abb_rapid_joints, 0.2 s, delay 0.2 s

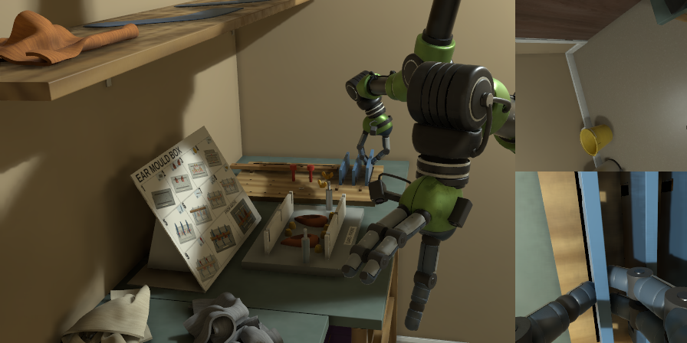R joints 88 13 69 -23 -99 -54, 73 -656 71, 16 -11 -98, 81 -55 19, 2, tips 0 -10 144, 12 10 147, -12 10 147. L joints 25 29 82 0 -105 0, 683 496 325, 66 30 -69, -63 -29 -72, 126, tips 0 75 145, 12 -74 147, -12 -74 147. Torso joints 809. Base. Camera 1018 1059 690, -30 -90 -31, -94 33 -5
T_ROB_R: MoveAbsJ [88.3,12.5,68.7,-23.4,-98.5,-54.1], vmax, fine, tool0;
T_ROB_R: g_MoveTo 2.5;
T_ROB_R: Set_thumb [0.0,-9.9,144.3];
T_ROB_R: Set_index [11.5,9.5,147.0];
T_ROB_R: Set_middle [-11.5,9.8,146.7];
T_ROB_L: MoveAbsJ [24.6,29.2,82.0,0.0,-104.9,0.2], vmax, fine, tool0;
T_ROB_L: g_MoveTo 126.1;
T_ROB_L: Set_thumb [0.0,75.2,145.4];
T_ROB_L: Set_index [11.5,-74.1,146.5];
T_ROB_L: Set_middle [-11.5,-74.1,146.5];
Set_torso [809.4];
Set_base [0.0,0.0,0.0];

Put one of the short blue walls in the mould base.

T_ROB_R: MoveAbsJ [85.6,5.6,92.4,-25.4,-108.8,-62.7], vmax, fine, tool0;
T_ROB_R: g_MoveTo 0.0;
T_ROB_R: Set_thumb [0.0,14.1,131.3];
T_ROB_R: Set_index [11.5,-12.8,135.8];
T_ROB_R: Set_middle [-11.5,-11.2,135.7];
T_ROB_L: MoveAbsJ [24.6,29.2,82.0,0.0,-104.8,0.2], vmax, fine, tool0;
